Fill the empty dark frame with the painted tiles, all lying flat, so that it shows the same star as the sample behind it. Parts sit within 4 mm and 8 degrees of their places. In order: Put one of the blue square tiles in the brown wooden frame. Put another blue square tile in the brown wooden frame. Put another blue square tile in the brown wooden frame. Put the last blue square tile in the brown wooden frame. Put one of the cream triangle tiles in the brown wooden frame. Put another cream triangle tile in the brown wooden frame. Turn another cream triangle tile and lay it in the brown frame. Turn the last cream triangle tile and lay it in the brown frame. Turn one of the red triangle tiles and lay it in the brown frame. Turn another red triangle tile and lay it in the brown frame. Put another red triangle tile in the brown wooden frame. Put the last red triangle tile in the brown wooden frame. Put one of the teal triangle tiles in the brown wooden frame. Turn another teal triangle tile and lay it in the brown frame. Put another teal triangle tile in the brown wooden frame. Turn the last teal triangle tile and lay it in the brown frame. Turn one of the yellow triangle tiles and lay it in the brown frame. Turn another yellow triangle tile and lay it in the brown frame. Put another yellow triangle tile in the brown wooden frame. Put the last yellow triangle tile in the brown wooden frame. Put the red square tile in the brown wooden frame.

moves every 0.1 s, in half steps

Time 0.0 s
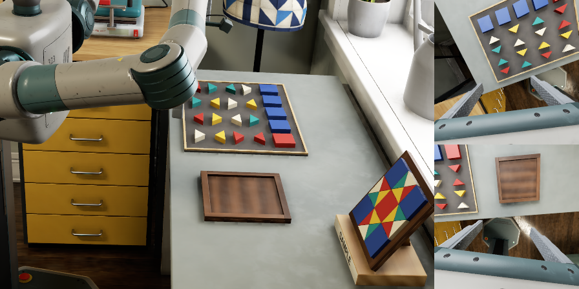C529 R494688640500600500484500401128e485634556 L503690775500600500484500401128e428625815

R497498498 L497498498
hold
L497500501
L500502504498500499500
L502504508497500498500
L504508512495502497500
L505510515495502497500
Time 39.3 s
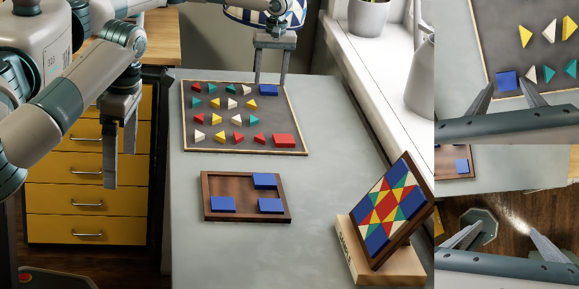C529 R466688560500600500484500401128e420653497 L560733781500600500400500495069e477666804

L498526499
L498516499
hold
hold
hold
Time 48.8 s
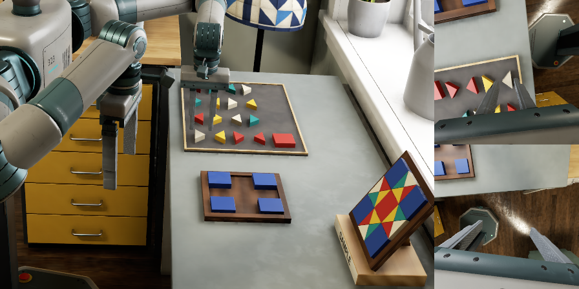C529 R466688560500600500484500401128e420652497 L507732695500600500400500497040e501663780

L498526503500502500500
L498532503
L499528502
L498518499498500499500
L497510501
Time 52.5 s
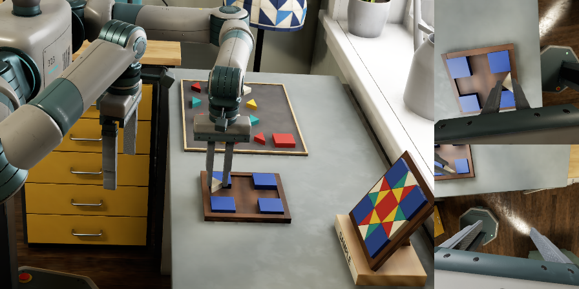C529 R466688560500600500484500401128e420652497 L518732624500600500400500493026e520662709

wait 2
L500500504
L499502506
L499506506
L498508503
L499512502
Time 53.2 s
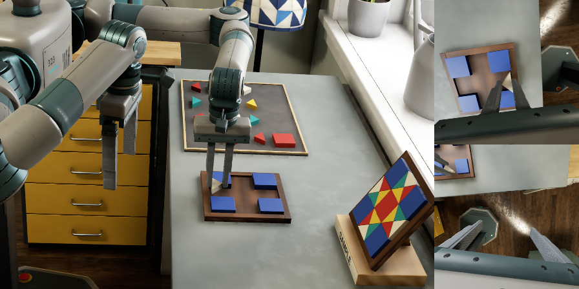C529 R466688560500600500484500401128e420652497 L518733624500600500400500493026e520662709

L497516501
L496518502
L496518502
L495514501
L495510501
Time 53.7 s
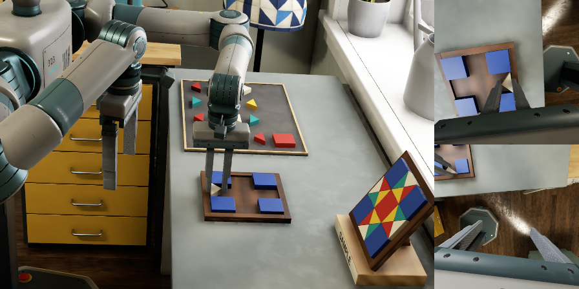C529 R466688560500600500484500401128e420652497 L517737624500600500400500493026e520665709

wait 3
L498498503
hold
hold
L499498502500502500510
L499498502500502500507
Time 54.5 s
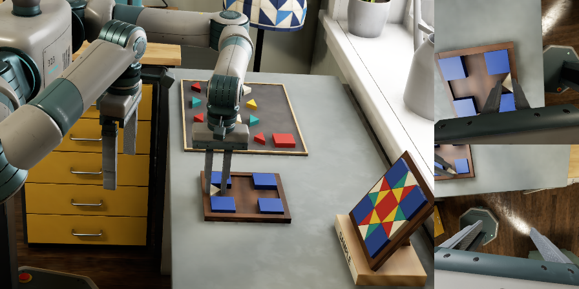C529 R466688560500600500484500401128e420652497 L517737624500600500400500494034e520665709

hold
hold
L498492503
L498484503
L500472516
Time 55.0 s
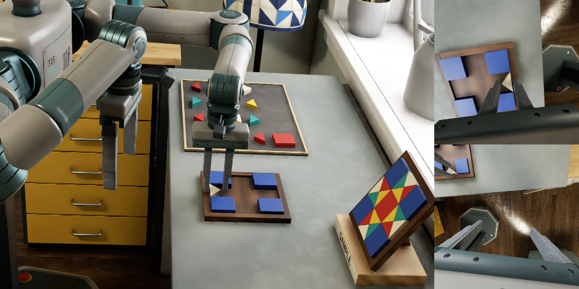C529 R466688560500600500484500401128e420652497 L517736624500600500400500494033e520665709

L503466537e501474533
L508464568
L513466597
L518472621499498502507
L519478634
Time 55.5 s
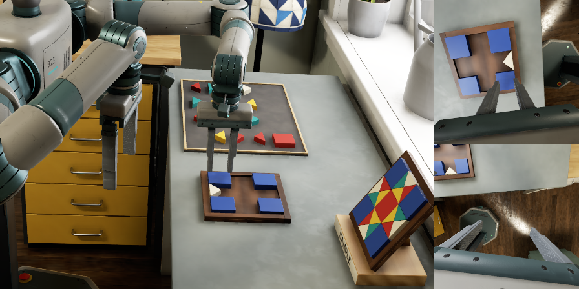C529 R466688560500600500484500401128e420653497 L519730638500600500400500494038e520660723

L519484638
L519488638e477496629
L519490641e469492631
L519492641e463498630
L518494642e457502624
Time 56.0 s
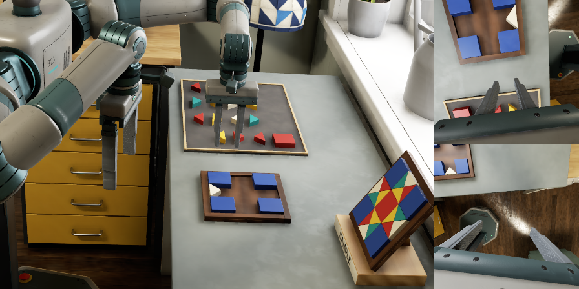C529 R466688560500600500484500401128e420653497 L524728669500600499400500493040e515659751

L519496641
L519498641502498501500
L519500641
L519502641
L519504641
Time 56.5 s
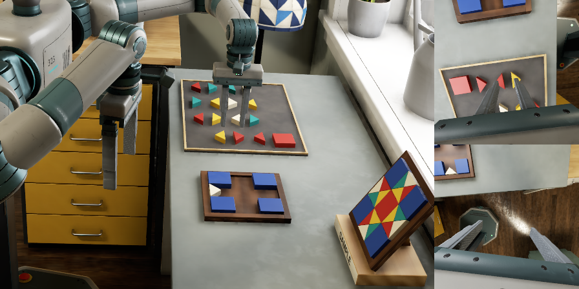C529 R466688560500600500484500401128e419653497 L528728698499600500400499493040e503661776

L520508636e431506594
L518510628501498498500
L515512610
L511514586
L507514561
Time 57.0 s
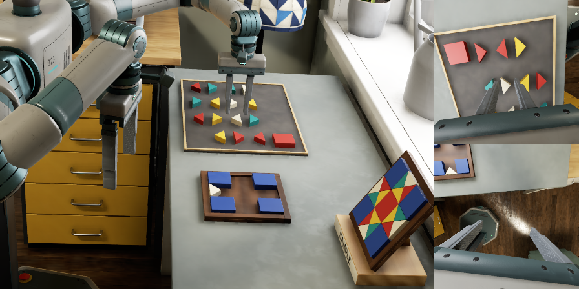C529 R466688560500600500484500401128e420653497 L532731721500600499400500492040e489663794

L504512535
L502510520
hold
hold
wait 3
L498498499
